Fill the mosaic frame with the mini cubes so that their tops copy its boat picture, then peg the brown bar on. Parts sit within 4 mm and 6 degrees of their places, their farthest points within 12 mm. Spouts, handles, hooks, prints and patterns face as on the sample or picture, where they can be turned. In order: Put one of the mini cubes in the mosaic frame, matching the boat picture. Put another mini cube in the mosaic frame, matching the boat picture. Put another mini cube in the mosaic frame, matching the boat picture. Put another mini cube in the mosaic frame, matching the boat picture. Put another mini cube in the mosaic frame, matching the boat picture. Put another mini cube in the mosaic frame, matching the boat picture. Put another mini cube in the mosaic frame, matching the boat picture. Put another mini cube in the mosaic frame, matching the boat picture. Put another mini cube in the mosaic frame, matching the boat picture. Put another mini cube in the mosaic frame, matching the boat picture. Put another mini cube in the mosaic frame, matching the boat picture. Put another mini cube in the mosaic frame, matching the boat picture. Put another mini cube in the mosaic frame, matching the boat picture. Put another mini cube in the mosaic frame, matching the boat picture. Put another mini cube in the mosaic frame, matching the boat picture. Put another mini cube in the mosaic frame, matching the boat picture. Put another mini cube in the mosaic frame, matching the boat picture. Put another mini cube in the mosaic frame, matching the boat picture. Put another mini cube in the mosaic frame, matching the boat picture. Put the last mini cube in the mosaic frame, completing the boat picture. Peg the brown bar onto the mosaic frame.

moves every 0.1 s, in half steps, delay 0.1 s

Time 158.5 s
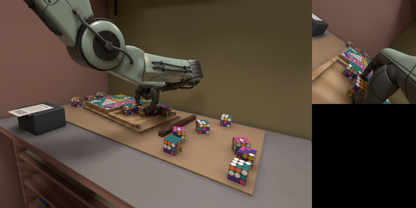C516 R488556442469591527431459560030t519522648i520590650m508552589r487549579e468498355

R485500511
R491500507
hold
hold
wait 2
R503494499496500494500i499500500
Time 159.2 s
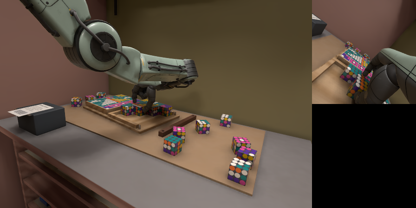C516 R485556444470591527431459560030t519522648i520590650m508552589r487549579e466499356

R503486499491500490500
R500472500487500484500
R495464502484502481500
R482466508486506486500
R468478511492512493500
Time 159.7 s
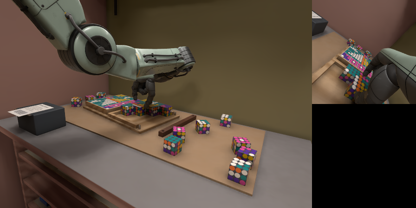C516 R486551444480596519428473563030t519522648i519590650m508552589r487549579e463501356

R450490519495518496500
R434496526495522496500
R417500530495522496500
R407500534495522496500
R404500535495522496500
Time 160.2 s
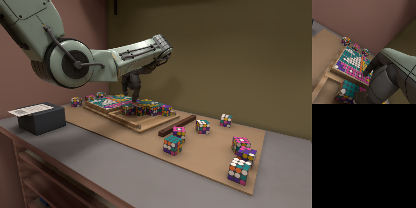C516 R471548450489598515438481577030t519522648i519590650m508552589r487549579e450509352

R406500536495522496500
R406500536495522496500
R406500536496520499500
R404500535496520499500
R404500535494522498500
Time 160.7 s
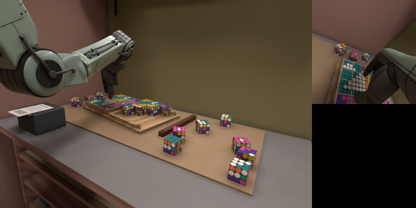C516 R445548459495599511455488589030t519522648i519590650m508552589r487549579e435513351

R406498536494522498500
R408498537494522498500
R406500536494522498500
R407504534494522500500
R422516529496522500500
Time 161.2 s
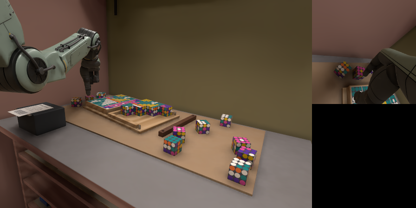C516 R419548469499600505475495597030t519522648i519590650m508552589r487549579e424512355

R438526525496520499500
R459528516496516499500
R477520508497512501500
R490510503
R497502501500502500500
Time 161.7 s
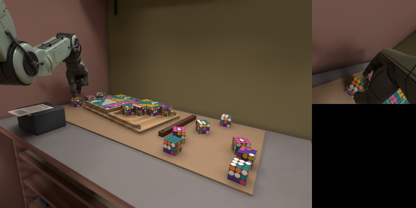C516 R404554475500600500492500600030t519522648i519590650m508552589r487549579e416510360

R500500500
hold
hold
hold
R501500498
hold
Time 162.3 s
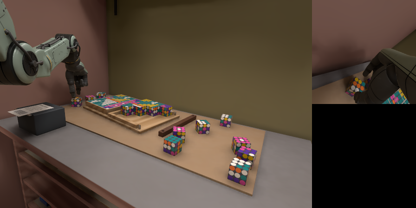C516 R404554475500600500493500600030t519522648i519590650m508552589r487549579e416510360

R501500498
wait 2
R500508500
R500516500
R500522500
R500526500t500501500i500497499
